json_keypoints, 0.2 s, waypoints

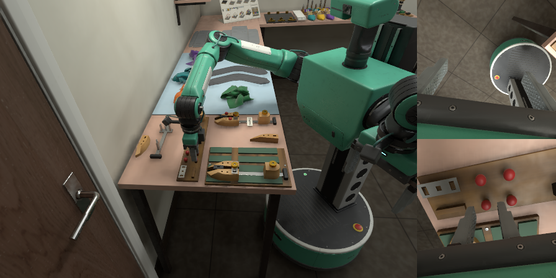R 661 -70 868, 0 0 -100, -48 -88 0, 32. L 398 399 1058, 0 0 -100, 0 -100 0, 110. Base. Camera 828 599 1492, -25 -74 -63, -93 37 -7
{"right": {"points": [661.9, -69.9, 987.7, 673.8, -46.7, 867.8, 649.1, -92.4, 867.7]}, "left": {"points": [398.4, 399.2, 1178.2, 398.2, 334.3, 1058.2, 398.1, 464.3, 1058.3]}, "base": [0.0, 0.0, 0.000]}

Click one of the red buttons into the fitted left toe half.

{"right": {"points": [661.8, -69.9, 975.4, 673.6, -46.8, 855.4, 648.9, -92.5, 855.4]}, "left": {"points": [398.6, 399.2, 1178.1, 398.5, 334.3, 1058.0, 398.3, 464.3, 1058.2]}, "base": [-0.1, 0.0, 0.000]}
